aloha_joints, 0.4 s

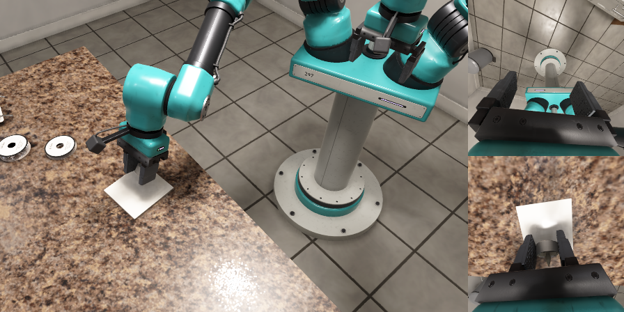R joints -4 58 55 -31 52 -154, 874 -280 55, 33 -6 -94, -17 -98 1, 37. L joints -32 22 102 -18 68 31, 525 77 241, 0 0 -100, -18 -98 0, 94. Camera 1206 132 680, -57 -32 -76, -50 87 1
[-0.560, 0.379, 1.786, -0.319, 1.186, 0.535, 1.00, -0.066, 1.008, 0.954, -0.535, 0.912, -2.688, 0.39]

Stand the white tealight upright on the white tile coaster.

[-0.560, 0.379, 1.785, -0.319, 1.186, 0.535, 1.00, -0.064, 1.010, 0.962, -0.541, 0.902, -2.681, 0.35]
